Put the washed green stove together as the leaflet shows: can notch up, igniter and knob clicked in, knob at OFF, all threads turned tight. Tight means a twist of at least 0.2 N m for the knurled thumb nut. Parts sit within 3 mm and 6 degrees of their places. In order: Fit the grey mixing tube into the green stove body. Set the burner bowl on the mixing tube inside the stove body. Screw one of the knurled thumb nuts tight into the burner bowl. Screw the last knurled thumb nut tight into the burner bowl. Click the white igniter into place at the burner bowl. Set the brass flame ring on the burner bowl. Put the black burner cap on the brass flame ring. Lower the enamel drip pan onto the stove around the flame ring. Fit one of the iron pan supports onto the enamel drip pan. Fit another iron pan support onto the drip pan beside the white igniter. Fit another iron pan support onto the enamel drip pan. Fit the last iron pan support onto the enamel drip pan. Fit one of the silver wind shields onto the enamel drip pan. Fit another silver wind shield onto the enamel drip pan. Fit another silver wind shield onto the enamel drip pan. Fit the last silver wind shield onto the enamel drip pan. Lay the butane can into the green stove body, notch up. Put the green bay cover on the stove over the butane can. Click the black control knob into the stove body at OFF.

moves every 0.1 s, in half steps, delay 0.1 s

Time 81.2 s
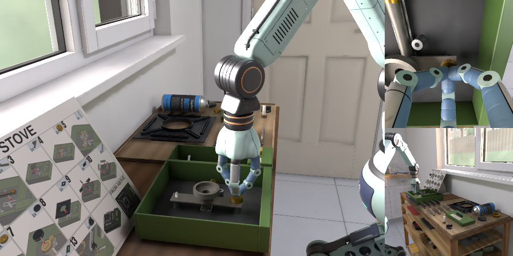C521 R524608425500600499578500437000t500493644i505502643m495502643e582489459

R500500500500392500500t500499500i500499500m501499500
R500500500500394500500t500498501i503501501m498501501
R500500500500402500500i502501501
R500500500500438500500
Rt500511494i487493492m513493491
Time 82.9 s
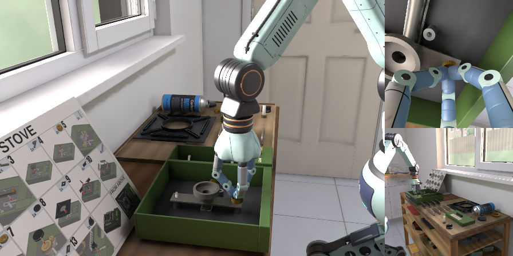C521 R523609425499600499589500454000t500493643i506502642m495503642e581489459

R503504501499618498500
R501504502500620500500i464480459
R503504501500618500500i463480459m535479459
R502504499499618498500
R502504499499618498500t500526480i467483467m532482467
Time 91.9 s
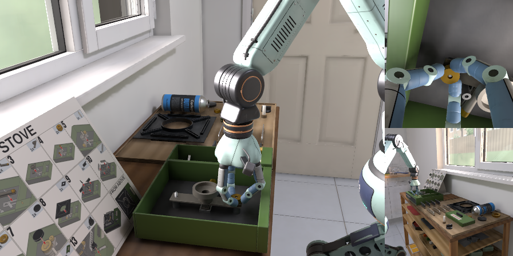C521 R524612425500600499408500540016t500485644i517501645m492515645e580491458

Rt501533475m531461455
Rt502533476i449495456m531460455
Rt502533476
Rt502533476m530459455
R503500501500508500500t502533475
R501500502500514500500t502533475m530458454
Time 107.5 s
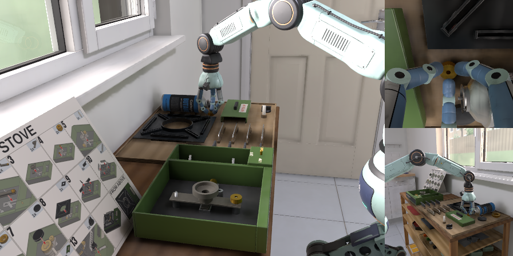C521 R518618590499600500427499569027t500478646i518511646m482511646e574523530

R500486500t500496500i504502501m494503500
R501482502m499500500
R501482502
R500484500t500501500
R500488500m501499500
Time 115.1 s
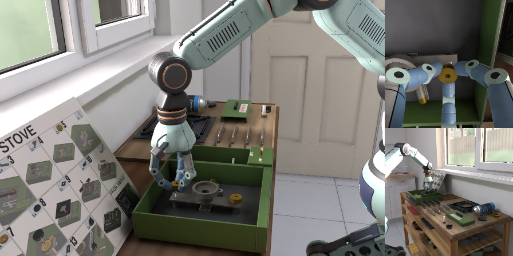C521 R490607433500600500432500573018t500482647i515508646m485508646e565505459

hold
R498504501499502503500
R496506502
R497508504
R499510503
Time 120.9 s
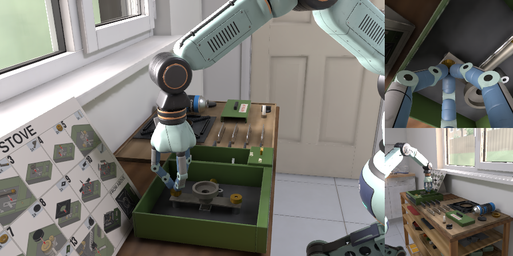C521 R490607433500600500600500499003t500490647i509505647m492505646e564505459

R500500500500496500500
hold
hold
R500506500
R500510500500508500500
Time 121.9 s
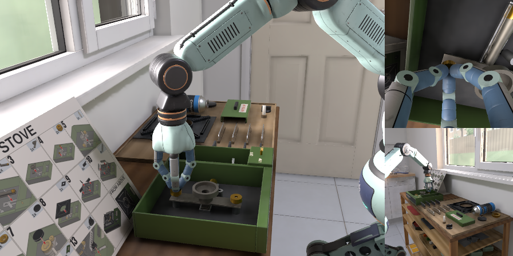C521 R490608434499600499583500444003t500491646i508505646m492505646e564506459

R500510500500620500500
R500508500500618500500m499500501
R500508500499618498500
R500510500499618498500t500499501i501501501
R500510500500618500500i501502501
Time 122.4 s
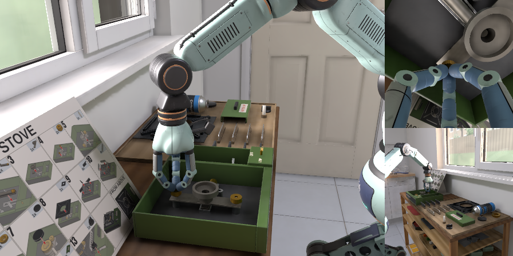C521 R490608433500600499487499401003t500490646i509504646m492505646e564506459

R500510500500618500500t500498501m498500501
R500510500499618498500
R500510500499618498500
R500510500499620498500i500503501m497499501
R500510500500620500500
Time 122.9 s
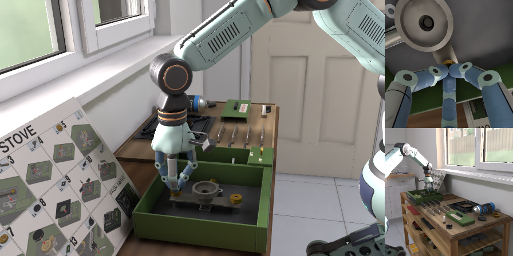C521 R490608433499600499402499478003t500490646i509504646m492505646e564506459

R500510500500618500500
R500510500499618498500
R501510502499618498500i501503501
R501510502500618500500m497500501
R500510500500618500500m496500501
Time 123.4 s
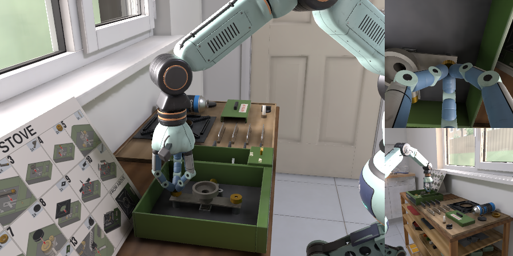C521 R490608433499600499437500578003t500490646i508504646m492505646e564506459

R500510500500618500500
R500510500499618498500t500498502
R501510502499620498500i502503502m496500502
R501510502500620500500t500497502
R501510502502618499500m497500502
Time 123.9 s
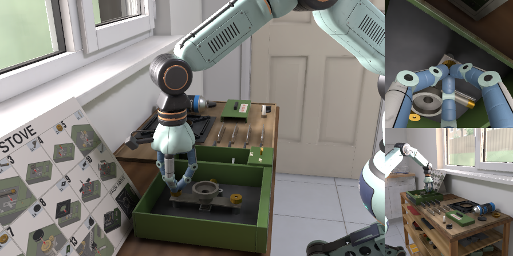C521 R490608433499600499531502595003t500491647i508505646m491505646e564506459

R500508500501612497500i502503501
R500502500499570498500
R500496500500524500500
R500494500t500497501m498501501
Rt500501499i500498500m500501500
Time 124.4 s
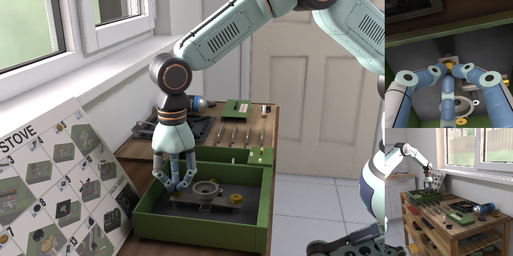C521 R490607433499600499581501558008t500488648i510507647m489505648e564506459

Rm502500499
Rt500502499i499498499
R500500500500492500500m502500499
R500502500500452500500
R500502500500408500500
R500502500500388500500
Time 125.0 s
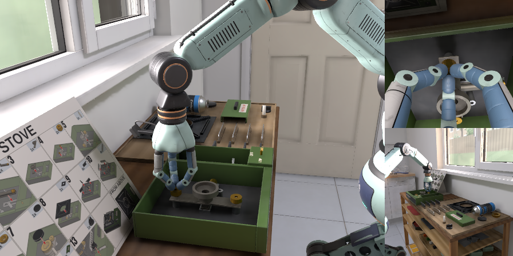C521 R490607433499600499564501577004t500490647i509505646m491505647e564505459

R500500500500384500500
R500500500501382502500
R500500500501384502500
R502500499500382500500
R500500500500382500500
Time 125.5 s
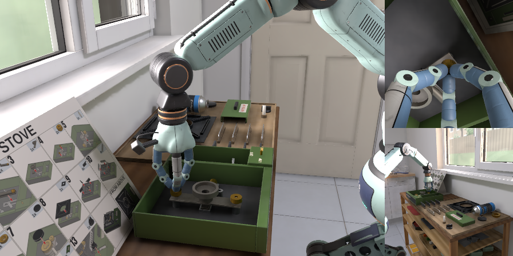C521 R490607433499600499461500592004t500490647i509505646m491505647e565505459

R501500502500382500500
R500502500500384500500
R500502500500384500500
R500500500502384499500
R500500500500384500500
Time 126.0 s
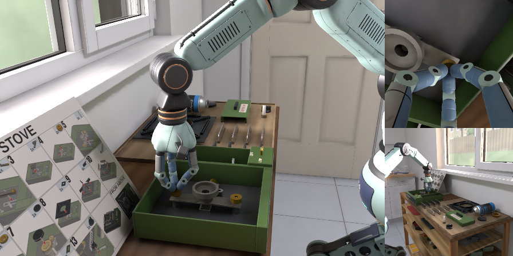C521 R490607433499600499402499517004t500490647i509505646m491505647e565505459

R500500500500382500500
R500500500501382502500
R500500500501382502500
R500500500500384500500
R500500500502382499500
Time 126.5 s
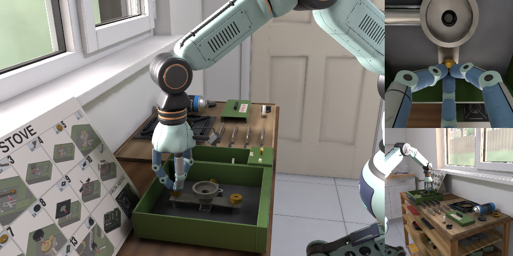C521 R490607433499600499440499420004t500490647i509505646m491505647e565505459

R500500500500384500500
R500500500500384500500
R500500500501382502500
R500500500501384502500
R500500500500384500500
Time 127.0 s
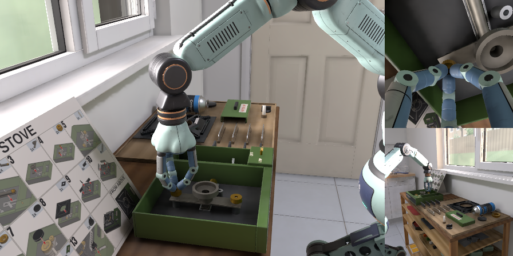C521 R490607433499600499555500416004t500490647i509505646m491505647e564505459

R500500500500382500500
R500500500500384500500
R500502500501390502500
R500508500501432502500
R500510500500486500500
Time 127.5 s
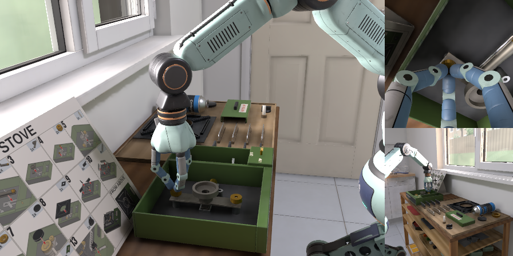C521 R490608433499600499600501499004t500490647i509505646m491505647e564506459

R500510500499544498500
R500510500499592498500
R501510502502616499500
R501510502501620497500
R500510500499620498500
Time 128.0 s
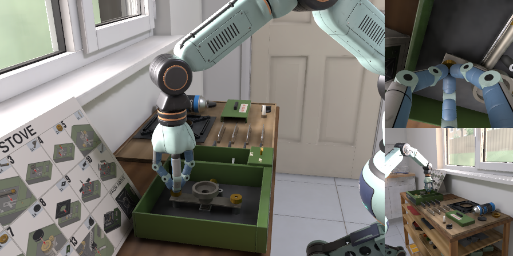C521 R490608433499600500583501444004t500490646i509505646m492506646e564506459

R500510500499618498500m499499500
R502510499499620498500
R502510499499620498500
R502510499499618498500i499500501
R502510499499620498500
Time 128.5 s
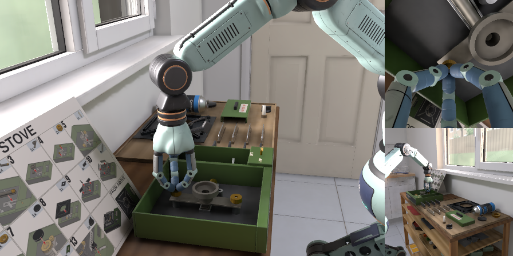C521 R490608433499600499498499400004t500490646i509505646m491505646e564506459

R500510500499620498500
R500510500500618500500
R500510500500620500500
R500510500499620498500
R500510500499618498500
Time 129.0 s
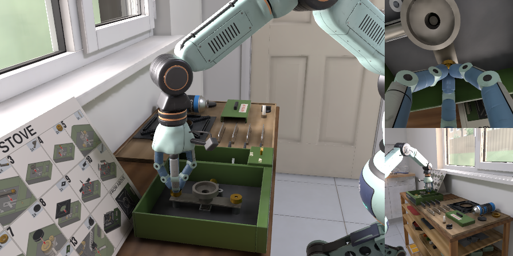C521 R490608433499600499405499467003t500490646i508504647m491505646e564506459

R500510500500620500500t500499501i500502501
R500510500500620500500
R500510500499620498500t500498501
R500510500499618498500
R501510502500622500500
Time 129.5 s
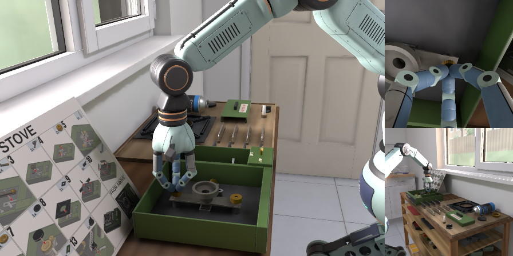C521 R490608433499600499421500561003t500491647i508504647m491505646e564506459

R501510502500620500500
R500510500499620498500i501503501
R500510500499620498500
R500510500500618500500
R500510500502620499500m501501501
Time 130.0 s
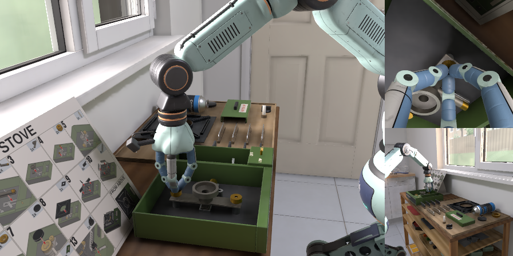C521 R490608433499600499520501598003t500490646i508504646m491505646e564506459

R500508500499612498500
R500502500499570498500
R501496502t500498501i501503501
R500494500500506500500
Rt500501500i501500500
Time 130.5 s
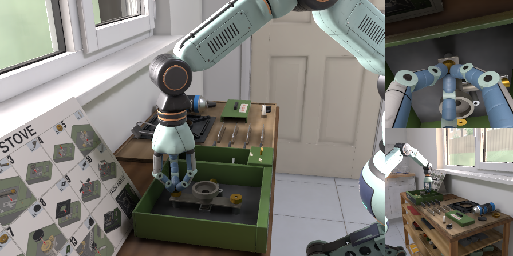C521 R490608433499600499581501558005t500489647i508506647m492505647e564506459

Rt500501499i500498499
Rm500499499
R500500500500492500500m499500499
R500502500500452500500
R500502500500408500500
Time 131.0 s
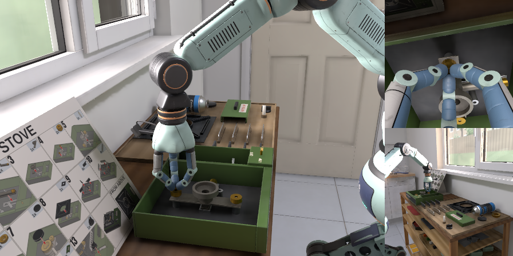C521 R490607433499600499578501563004t500490646i509505646m492505646e565505459

R500502500500386500500
R500500500501384502500
R500500500501384502500
R500500500500384500500
R500500500500382500500
